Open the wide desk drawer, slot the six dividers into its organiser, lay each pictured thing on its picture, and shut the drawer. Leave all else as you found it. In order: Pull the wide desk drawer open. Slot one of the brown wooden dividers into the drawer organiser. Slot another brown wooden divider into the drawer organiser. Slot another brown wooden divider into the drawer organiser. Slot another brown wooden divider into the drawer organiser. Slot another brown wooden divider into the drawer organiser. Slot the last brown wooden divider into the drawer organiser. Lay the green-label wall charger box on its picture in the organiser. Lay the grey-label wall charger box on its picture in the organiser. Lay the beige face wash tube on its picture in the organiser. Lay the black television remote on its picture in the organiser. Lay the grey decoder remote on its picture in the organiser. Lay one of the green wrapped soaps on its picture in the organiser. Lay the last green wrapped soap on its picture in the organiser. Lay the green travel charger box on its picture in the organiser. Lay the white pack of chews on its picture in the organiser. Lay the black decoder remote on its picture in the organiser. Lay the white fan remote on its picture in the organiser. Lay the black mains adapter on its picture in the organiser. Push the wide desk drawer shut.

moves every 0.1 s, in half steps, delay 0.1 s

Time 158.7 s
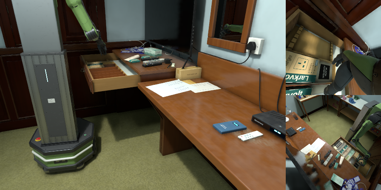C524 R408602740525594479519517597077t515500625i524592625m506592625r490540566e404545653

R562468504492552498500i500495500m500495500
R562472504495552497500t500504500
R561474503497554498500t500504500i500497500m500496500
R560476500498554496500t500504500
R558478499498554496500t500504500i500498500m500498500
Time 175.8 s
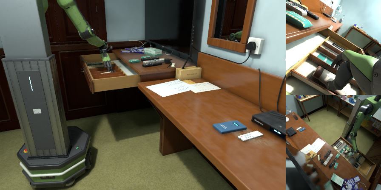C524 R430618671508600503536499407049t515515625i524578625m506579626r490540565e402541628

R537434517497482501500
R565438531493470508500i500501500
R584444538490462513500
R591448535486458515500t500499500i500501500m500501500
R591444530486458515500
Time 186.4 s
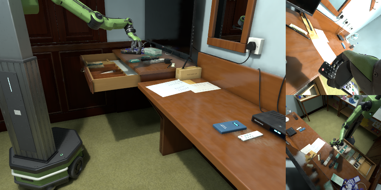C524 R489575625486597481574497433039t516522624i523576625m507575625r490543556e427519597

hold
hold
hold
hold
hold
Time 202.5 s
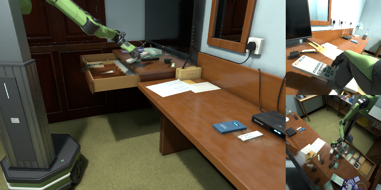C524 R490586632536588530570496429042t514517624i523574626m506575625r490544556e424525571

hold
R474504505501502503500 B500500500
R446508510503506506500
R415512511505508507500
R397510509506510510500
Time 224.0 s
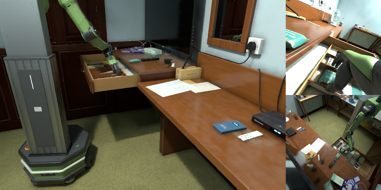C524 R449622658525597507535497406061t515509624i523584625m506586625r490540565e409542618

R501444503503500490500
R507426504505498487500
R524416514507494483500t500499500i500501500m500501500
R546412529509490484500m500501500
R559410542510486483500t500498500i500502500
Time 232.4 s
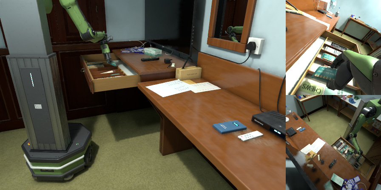C524 R430605686513598514522511403044t515517624i523573625m506578625r490543556e402543634

R499506502485508505500
R498502499488506505500
R498500499
hold
hold
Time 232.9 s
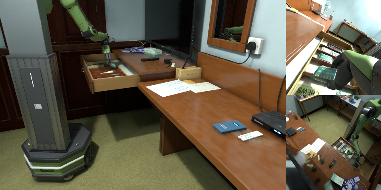C524 R430607686509600501516500401044t515517624i523573625m506578625r490543556e401540643

hold
B497500502
B488500506
B474500513
B460499522
R499496495 B449498530
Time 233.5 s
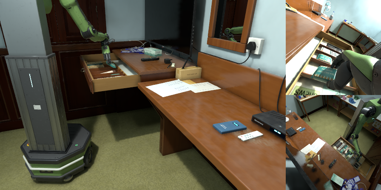C524 R429608682509600501516500401044t515517624i523573625m506578625r490543556e401540639

B442498532
Rt499519497 B436498532
B435497533
B435497533
B440498529
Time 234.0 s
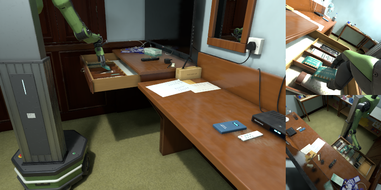C524 R419607662509600503527500404044t514517624i523573625m506578625r490543556e396540616

B448498524
Rt502519497 B459498520
B471499514
R500500504 B485499505
hold
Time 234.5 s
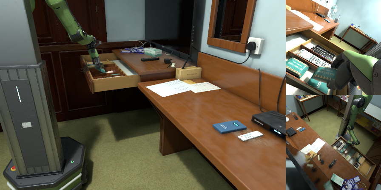C524 R413607643509600504535500406044t515517624i523573625m506578625r490543556e394540596

hold
hold
R500500500
hold
hold
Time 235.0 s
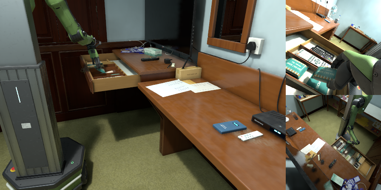C524 R413607643509600503535500406044t515517625i523573625m506578625r490543556e394540596

hold
B500500500
R501506503499500502500
R500514504
R499516506498500503500
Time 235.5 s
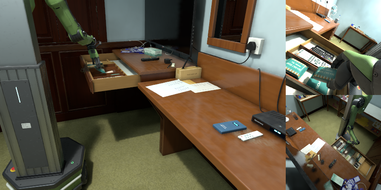C524 R413608643508600503535500406044t515517625i523573625m506578625r490543556e394540596

R499512506
R500506504499500502500
hold
hold
hold
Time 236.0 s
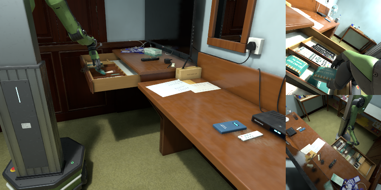C524 R413610644506600502535500406044t515517625i523573625m506578625r490543556e393539599

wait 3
R500508500
R500518500499500502500
R500522500498500503500
R500520500
R500518500499500502500
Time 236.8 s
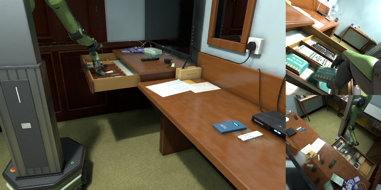C524 R413614644505600501535499406044t515517625i523573625m506578625r490543556e392537602

R498516499499500502500
R500516500501500503500
R499516502501500503500
R499514502498500503500
R500512500
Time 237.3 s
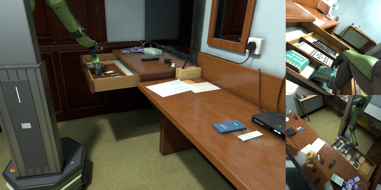C524 R413619644503600501535500406044t515517625i523573625m506578625r490543556e390535606

R502510501499500502500
R500510500499500502500
R499508502501500503500
R500508500
R501508498498500503500
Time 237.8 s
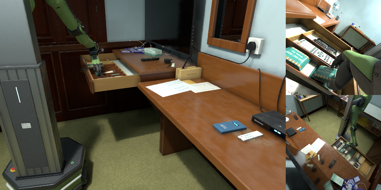C524 R413621644500600500535500406044t515517625i523573625m506578625r490543556e390532610

R502508501
R502506501500500504500t502520496
R502506501
hold
hold
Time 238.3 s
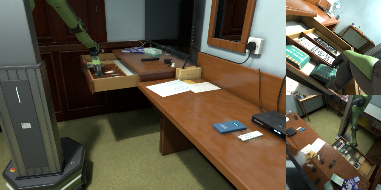C524 R413622644498600499535500406044t515516625i523573625m506578625r490543556e389529614

hold
R500500500500500500500
hold
hold
hold
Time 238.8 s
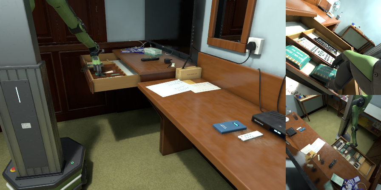C524 R413622644498600499535500406044t516517625i523573625m506578625r490543556e389529613

Rt500512498i500496499m500492498
R500502500t500502500i500499500m500499500
Rt500499500i500501500m500501500
Rt500498500i500503500m500503500
Rt500497500i500505500m500504500
Rt500493500i500509500m500506500r500498505
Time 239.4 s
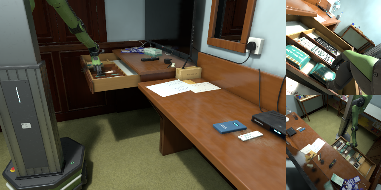C524 R413622644498600499535500406047t515515625i524575625m507579626r490543556e389529614

Rt500495500m500504500r500499505
Ri500505500r500499505
Rr500499505
Rr500499505
hold
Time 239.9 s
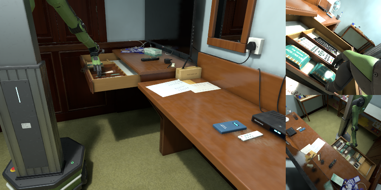C524 R413622644498600499535500406060t515509625i524584625m507585626r490541563e389529614

R500496500501500498500
R500490500500500496500
R499480497501498494500
R498468499502498492500
R498458499502500492500
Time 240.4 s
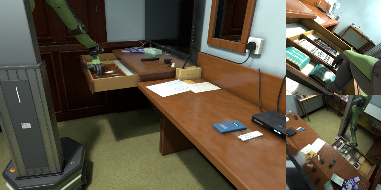C524 R413620645501600500535499406060t515509625i524584625m507585626r490540566e390533609

R500454504503496495500t500499500i500501500m500501500
R505456515505482503500
R511466525507468511500t500498500i500503500m500502500
R515480534507458516500i500502500
R514490539508454518500t500497500i500503500m500503500
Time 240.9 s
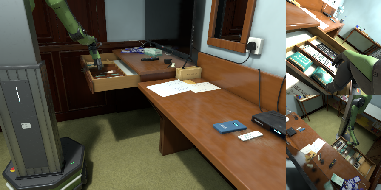C524 R414609647500600504546504411062t515508625i524585625m507586626r490540566e394538599

R513492540506452517500
R513490540505450515500t500497500i500503500m500503500
R516486540506448513500
R515486537505448512500t500497500i500503500m500503500
R514486536504448509500
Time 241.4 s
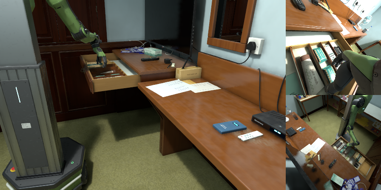C524 R417606658483598506578517440070t515505625i524589625m507589626r490540566e398537599

R514484536505448507500t500497500i500503500m500503500
R515482534504448505500
R513480533503448502500t500497500i500502500m500503500
R514478531502448501500
R515478530501448498500t500497500i500503500m500502500
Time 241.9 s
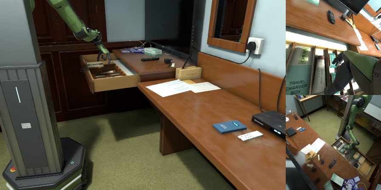C524 R421601667476597498596524487078t515500625i524593625m507594626r490540566e402536598

R515476530502448497500i500502500
R514476527501448494500t500498500i500503500m500503500
R514474527500448493500
R516474528499448490500t500498500i500503500m500503500
R516472528500448488500t500498500
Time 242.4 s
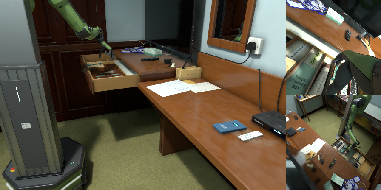C524 R425596674482598489594520528085t515497625i524597625m507597626r490540566e405535598

R517470526499448486500t500497500i500502500m500502500
R518470525499450486500
R518468525498450483500t500498500i500502500m499503500
R516468523497450482500
R516466523498452480500t500498500i500502500m500503500
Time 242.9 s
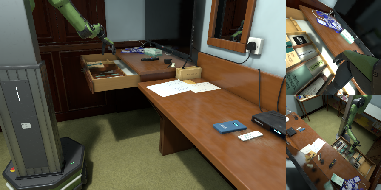C524 R430588680501599484573510567092t515493625i524600625m507600626r490540566e409534597

R516468523499454478500
R516470521498458480500t500498500i500502500
R513476517498468483500
R509482512500478488500
hold
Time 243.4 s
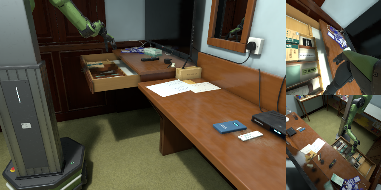C524 R435580686525596487543501590096t515491624i524604625m507603626r490540566e412532597

hold
R498500499500500500500
hold
B501500499
B506500497
B513500493
